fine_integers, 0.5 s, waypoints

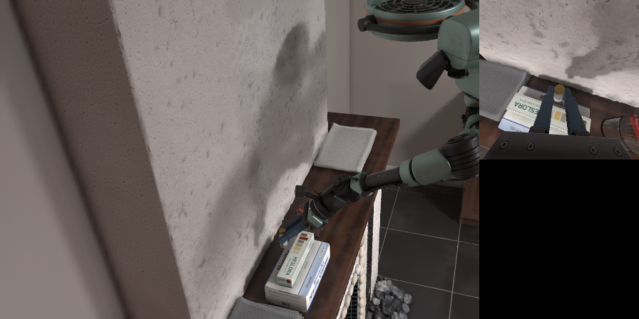R 601 -115 148, 62 -38 -69, -52 -85 0, 19. Camera 990 859 1096, -24 -80 -54, -93 36 -12
60110,-11484,14838,26053,-7327,11151,1922

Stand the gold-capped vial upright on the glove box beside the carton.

60766,-10570,10726,26062,-7340,11190,1614
